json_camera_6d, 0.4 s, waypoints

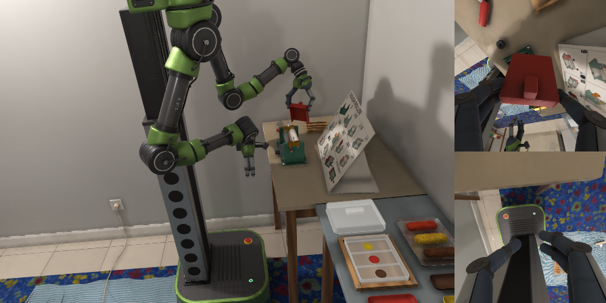R 95 80 1413, 11 88 47, -1 47 -88, 28, tips 0 -24 146, 12 22 147, -12 22 147. L 345 -213 1617, -8 96 25, 83 20 -52, 78, tips 0 47 145, 12 -48 147, -12 -48 147. Base. Camera 1659, -12 -86 -50
{"right": {"position": [0.095, 0.080, 1.413], "rotation": [0.994, -0.093, -0.062, -0.010, 0.473, -0.881], "gripper": 0.028, "thumb": [0.000, -0.024, 0.146], "index": [0.012, 0.022, 0.147], "middle": [-0.012, 0.022, 0.147]}, "left": {"position": [0.345, -0.213, 1.617], "rotation": [0.549, -0.170, 0.818, 0.832, 0.201, -0.517], "gripper": 0.078, "thumb": [0.000, 0.047, 0.145], "index": [0.012, -0.048, 0.147], "middle": [-0.012, -0.048, 0.147]}, "base": [0.000, 0.000, 0.000]}

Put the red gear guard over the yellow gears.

{"right": {"position": [0.094, 0.080, 1.413], "rotation": [0.994, -0.093, -0.062, -0.011, 0.472, -0.882], "gripper": 0.029, "thumb": [0.000, -0.023, 0.146], "index": [0.012, 0.022, 0.147], "middle": [-0.012, 0.022, 0.147]}, "left": {"position": [0.298, -0.169, 1.680], "rotation": [0.110, 0.006, 0.994, 0.991, -0.076, -0.109], "gripper": 0.063, "thumb": [0.000, 0.024, 0.142], "index": [0.012, -0.027, 0.145], "middle": [-0.012, -0.027, 0.145]}, "base": [0.000, 0.000, 0.000]}
